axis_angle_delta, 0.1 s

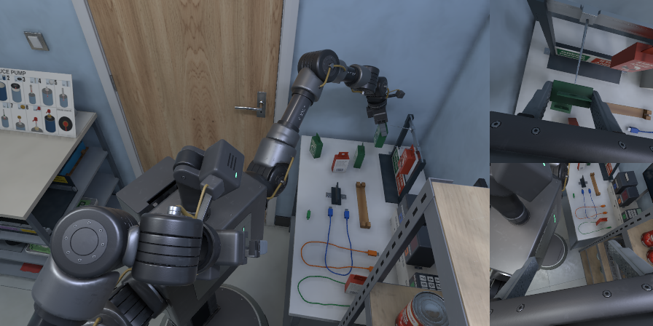R 236 -83 632, -9 54 -83, 84 49 23, 110. L 199 871 228, 35 21 -91, 52 -86 0, 57. Base. Camera 446 -288 1160, -43 52 -74, 76 64 0

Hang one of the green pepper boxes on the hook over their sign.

right position: 0.0 0.0 0.0
left position: 0.6 0.4 0.0; rotation: -0.15 0.08 0.99 0.1; gripper: 5.4
base: 0.0 0.0 0.0
